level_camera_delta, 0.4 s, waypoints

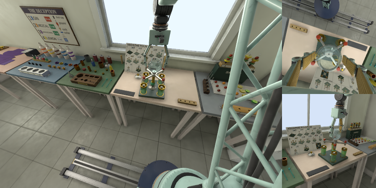R 108 395 645, 0 100 0, -100 0 6, 122. Base. Camera 659, 0 75 66, 100 0 0

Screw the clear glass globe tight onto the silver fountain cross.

R500500500500501500480 B500500500
